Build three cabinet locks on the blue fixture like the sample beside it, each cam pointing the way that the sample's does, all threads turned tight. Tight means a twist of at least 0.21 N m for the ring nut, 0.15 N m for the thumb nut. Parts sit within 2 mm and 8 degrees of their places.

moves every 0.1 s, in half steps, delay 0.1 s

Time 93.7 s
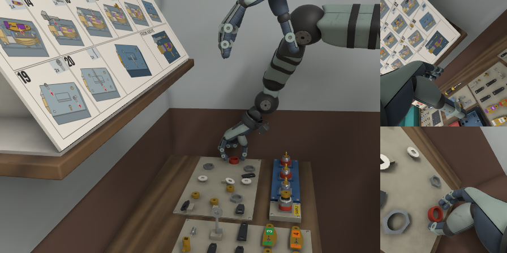C520 R528624513500600500403500524040t513513604i520565605m505566605r491534556e570523471 L527523389500600500600500492081t513510603i518411604m503411605r489410602e603459339

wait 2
Rt500502500i500499500m500498500
Rt500506500i500495500m500495500
Rt500509500i500492500m500492500
Rt500505500m500495500
Rt500504500m500495500
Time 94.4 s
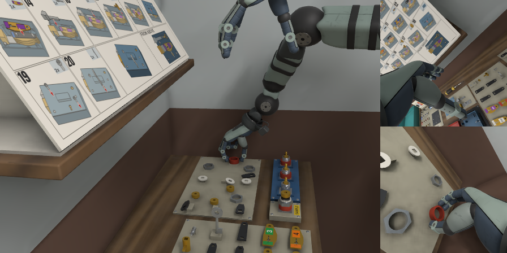C520 R529625513500600500403500524034t513516604i520563605m505563605r491534556e570524472 L527523389500600500600500492081t513510603i518411604m503411605r489410602e603459339

Rt500499500i499500500m499500500
Rt500506499i499498500m500498500r500500499
Rt501511497i499495499m500496498r500500497
R501496499t501515497i499493499m500494498
R501486499t501513497i499493498
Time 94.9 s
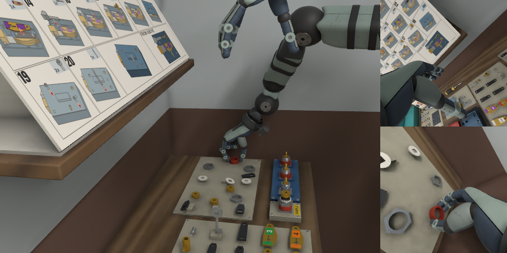C520 R529625513500600500403500524026t512521604i520559605m505558605r491534555e570524471 L527523389500600500600500492081t513510603i518411604m503411605r489410602e603459339

R503474494t501509498i500494499m500495499r500500498e496486490
R510460479r500500498e492470474
R519450462r500500498e492452463
R532450441r500500498e493442456
R542458423500498500500
